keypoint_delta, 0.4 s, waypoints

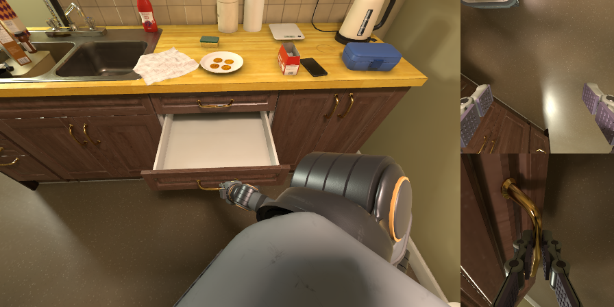R -28 716 377, -35 77 54, 7 59 -80, 10. L -485 315 -90, 0 100 0, -67 0 -74, 106. Camera 1372, 0 79 62, 100 0 0

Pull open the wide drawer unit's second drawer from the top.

R504501426496508488494494503 L500500499
